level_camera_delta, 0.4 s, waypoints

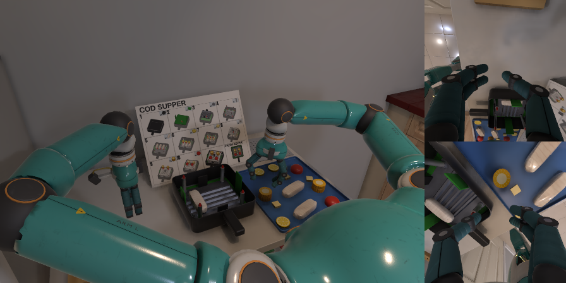R 165 580 737, -9 100 2, 97 10 -21, 49, tips 0 -34 145, 12 33 146, -12 33 147. L -208 548 578, 1 100 0, -40 0 92, 24, tips 0 20 145, 12 -20 147, -12 -20 146. Base. Camera 712, 0 52 86, 100 0 0

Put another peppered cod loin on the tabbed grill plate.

R615512493493544484501t500500500i500500500m500500500 L500500500500500500501t500500500i500500500m500501500 B500500500
